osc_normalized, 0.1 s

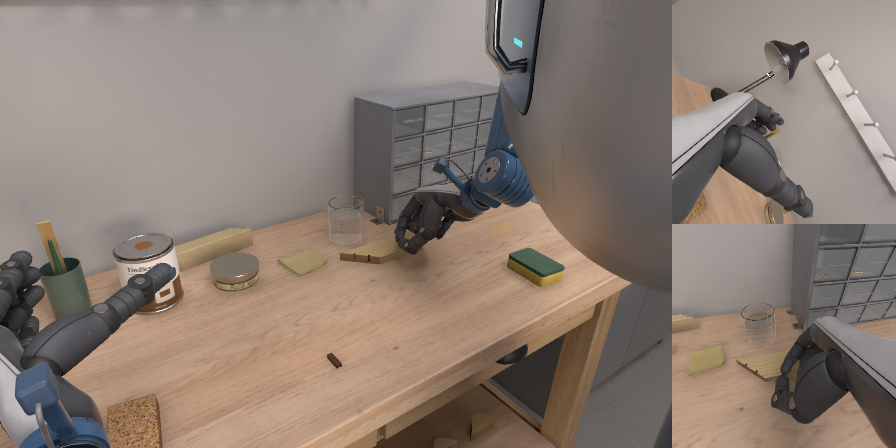R 281 -519 48, 54 16 -83, 28 -96 0, 0, tips 25 51 155, 26 78 157, 9 63 93, -14 60 83, -31 58 75. L 580 -4 258, 11 -98 15, -99 -11 0, 136, tips 21 15 175, 30 -148 177, 6 -149 178, -18 -150 173, -40 -147 146. Camera 217 357 526, 20 -87 -44, -98 -22 -2

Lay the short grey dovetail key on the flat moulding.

[0.036, -0.072, -0.013, 0.009, -0.001, -0.059, 1.00, 0.000, 0.000, 0.000, 0.000, 0.000, 0.000, 0.000, 0.000, 0.000, 0.000, 0.000, 0.000, 0.000, 0.000, 0.000, 0.000, 0.000, 0.000, 0.000, 0.000, 0.000, -1.00, 0.000, 0.000, 0.000, 0.000, 0.000, 0.000, 0.000, 0.000, 0.000, 0.000, 0.000, 0.000, 0.000, 0.000, 0.000]
